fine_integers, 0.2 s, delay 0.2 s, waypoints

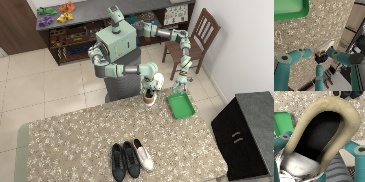R 544 -118 526, 0 0 -100, -84 -54 0, 81, tips 0 -68 146, 32 26 146, -26 25 144. L 632 139 341, 35 -54 -76, 93 15 33, 39, tips 0 28 146, 24 -13 146, -24 -14 146. Base. Camera 994 -568 1564, -41 32 -85, 64 77 -1
54438,-11752,52627,27522,-15134,-48,8092,0,-6834,14566,3228,2622,14579,-2560,2453,14448,63180,13900,34075,16907,17733,-2031,3937,0,2776,14636,2379,-1349,14613,-2424,-1391,14639,0,0,0

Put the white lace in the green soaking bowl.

54378,-11737,52895,27667,-14955,-183,6603,0,-3367,14472,2428,623,14179,-1230,-197,13437,53947,8754,30131,16915,17721,-2085,3926,0,2797,14643,2403,-1373,14623,-2399,-1353,14638,9,-69,6
